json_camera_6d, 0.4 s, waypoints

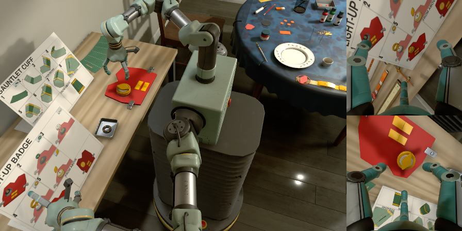R -253 -212 1364, -1 61 79, -36 74 -57, 89, tips 0 -52 147, 46 26 147, -46 27 147. L -382 293 912, -60 7 80, 73 -36 58, 142, tips 0 82 147, 71 -41 147, -71 -41 147. Base. Camera 1876, -1 -62 -78
{"right": {"position": [-0.253, -0.212, 1.364], "rotation": [0.933, 0.287, -0.217, -0.360, 0.735, -0.575], "gripper": 0.089, "thumb": [0.000, -0.052, 0.147], "index": [0.046, 0.026, 0.147], "middle": [-0.046, 0.027, 0.147]}, "left": {"position": [-0.382, 0.293, 0.912], "rotation": [-0.330, -0.930, -0.163, 0.732, -0.361, 0.578], "gripper": 0.142, "thumb": [0.000, 0.082, 0.147], "index": [0.071, -0.041, 0.147], "middle": [-0.071, -0.041, 0.147]}, "base": [0.000, 0.000, 0.000]}

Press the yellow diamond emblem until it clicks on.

{"right": {"position": [-0.235, -0.274, 1.392], "rotation": [0.846, 0.514, -0.141, -0.503, 0.681, -0.533], "gripper": 0.090, "thumb": [0.000, -0.052, 0.147], "index": [0.045, 0.026, 0.147], "middle": [-0.046, 0.027, 0.146]}, "left": {"position": [-0.382, 0.293, 0.912], "rotation": [-0.329, -0.930, -0.163, 0.732, -0.360, 0.579], "gripper": 0.142, "thumb": [0.000, 0.082, 0.147], "index": [0.071, -0.041, 0.147], "middle": [-0.071, -0.041, 0.147]}, "base": [0.000, 0.000, 0.000]}
